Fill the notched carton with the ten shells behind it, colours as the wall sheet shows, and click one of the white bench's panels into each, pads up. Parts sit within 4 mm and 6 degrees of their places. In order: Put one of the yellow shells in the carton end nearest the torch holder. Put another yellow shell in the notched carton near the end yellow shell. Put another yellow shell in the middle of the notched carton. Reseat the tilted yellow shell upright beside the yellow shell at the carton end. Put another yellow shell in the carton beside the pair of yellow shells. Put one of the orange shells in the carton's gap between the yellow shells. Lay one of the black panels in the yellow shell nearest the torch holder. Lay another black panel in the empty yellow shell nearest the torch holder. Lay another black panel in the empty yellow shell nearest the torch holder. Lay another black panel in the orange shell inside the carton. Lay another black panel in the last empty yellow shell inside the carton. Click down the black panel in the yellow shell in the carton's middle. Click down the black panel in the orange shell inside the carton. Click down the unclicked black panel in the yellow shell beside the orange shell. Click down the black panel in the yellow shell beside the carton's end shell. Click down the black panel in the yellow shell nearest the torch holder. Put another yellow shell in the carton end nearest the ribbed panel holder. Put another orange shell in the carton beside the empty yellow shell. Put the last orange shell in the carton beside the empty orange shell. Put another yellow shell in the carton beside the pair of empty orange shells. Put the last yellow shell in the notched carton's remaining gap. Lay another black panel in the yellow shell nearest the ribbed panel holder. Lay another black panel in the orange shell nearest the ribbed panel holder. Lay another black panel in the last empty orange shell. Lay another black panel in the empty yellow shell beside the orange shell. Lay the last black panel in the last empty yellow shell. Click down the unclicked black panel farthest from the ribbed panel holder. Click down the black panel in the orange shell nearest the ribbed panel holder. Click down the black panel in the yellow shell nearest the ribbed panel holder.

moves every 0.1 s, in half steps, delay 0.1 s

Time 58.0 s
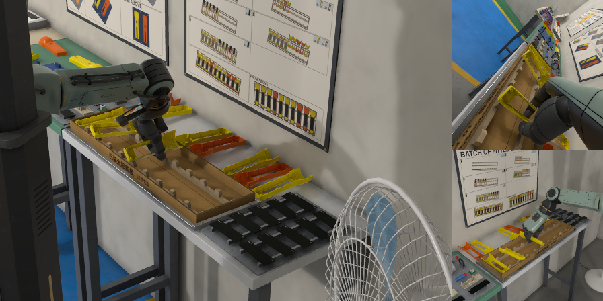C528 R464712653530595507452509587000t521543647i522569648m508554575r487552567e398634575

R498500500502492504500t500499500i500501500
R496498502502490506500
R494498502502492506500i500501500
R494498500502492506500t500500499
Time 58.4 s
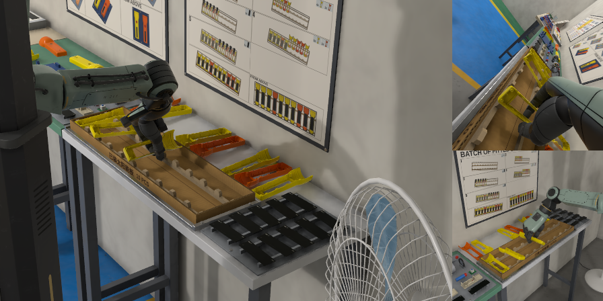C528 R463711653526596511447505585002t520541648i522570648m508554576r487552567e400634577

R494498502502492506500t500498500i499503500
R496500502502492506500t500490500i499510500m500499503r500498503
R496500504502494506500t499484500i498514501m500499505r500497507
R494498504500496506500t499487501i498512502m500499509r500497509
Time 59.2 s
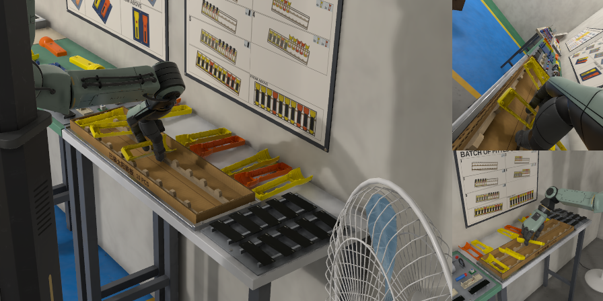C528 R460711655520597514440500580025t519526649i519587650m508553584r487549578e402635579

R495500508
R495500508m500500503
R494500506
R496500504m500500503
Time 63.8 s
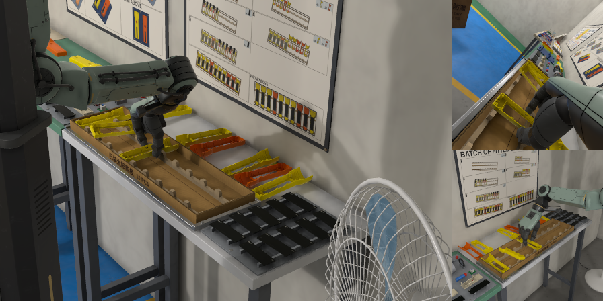C528 R460711658507600507439498579016t520532648i521580650m508554576r487552567e410635584

hold
Rt501506499i501494499
R500502500t500501500i500499500
R500500500t500499500i500501500
hold
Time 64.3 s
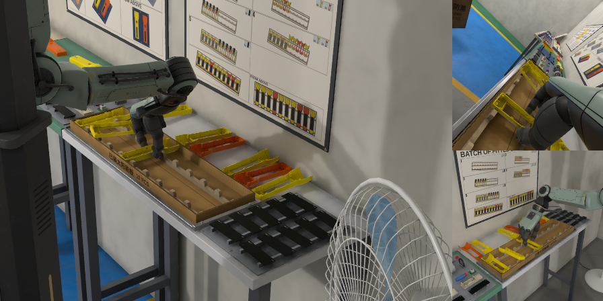C528 R460711658507599507439498579018t519530649i520581650m508554576r487552567e410635584

R500498500t500499500i500501500
hold
R500496500t500496500i499504500
R500494500i499504499
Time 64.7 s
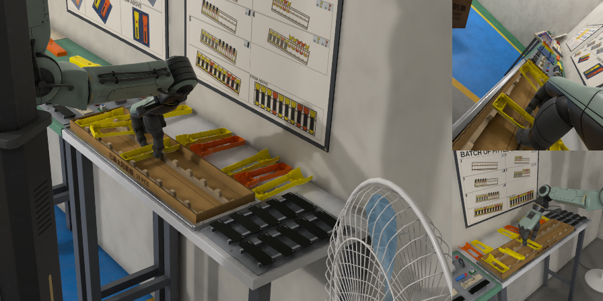C528 R460711658507600507439498579021t519528649i520583650m508554576r487552567e410635584

R500480500m500500501r500499501
R498464502500500502500t500499500m500499506r500498506
R487454517507502510500i500501500m500498509
R472452536513506519500m500498509r500499507
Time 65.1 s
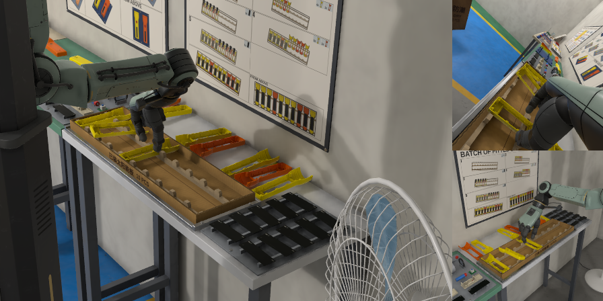C528 R458704659504599509440495580025t519526648i519586649m508553582r487550572e409635583

R457464555520510531500m500500507r500499506
R448480565526510536500m500499504r500499506
R450492563526510534500m500500503
R457498553524510529500
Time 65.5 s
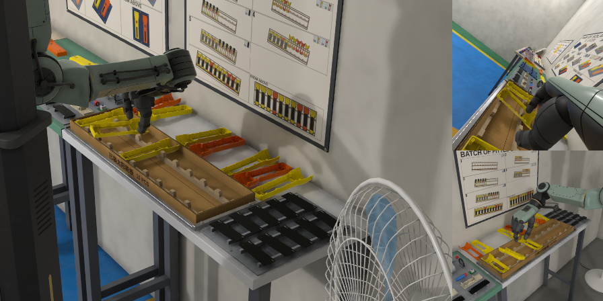C528 R447698673482595526450469581025t519526649i520587650m508552589r487548579e411635584

R470506536517506519500
R481512523511504511500
R491508513
hold
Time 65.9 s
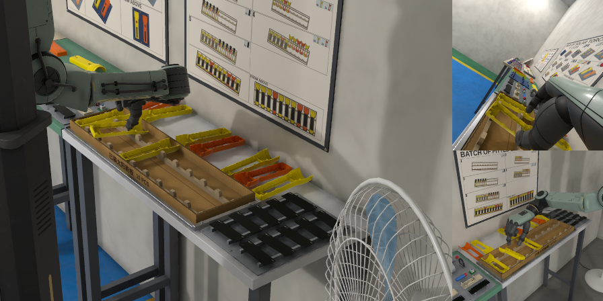C528 R442700679474590534456457579025t519526649i520587650m508552589r487548580e412635585

hold
hold
R496512504
R493526508502502500500
R491532511
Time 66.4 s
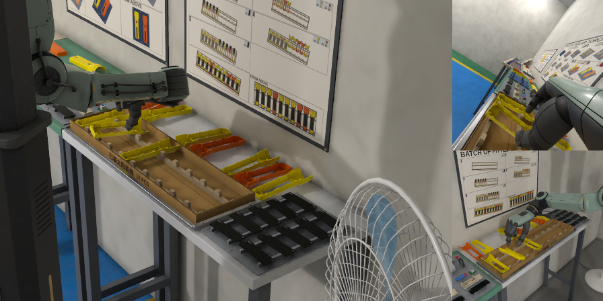C528 R442701680474590535456457579025t519526649i520587650m508552589r487548580e412635586

R491532511
R491528511502500498500
R493524508
R496512504
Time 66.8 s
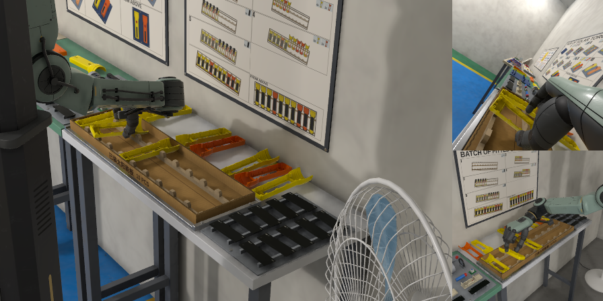C528 R440708682475590536457456579025t519526649i520587650m508552589r487548580e414635587

hold
R500500500
hold
Rt500501500
Rt500505500i500496500
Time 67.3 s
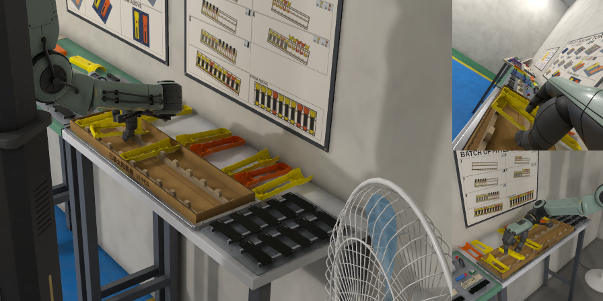C528 R439709682475590536457456579025t519526649i520587650m508552589r487548580e414635587

hold
Rt500504500
Rt500504500i500496500
hold
Rt500501500i500499500
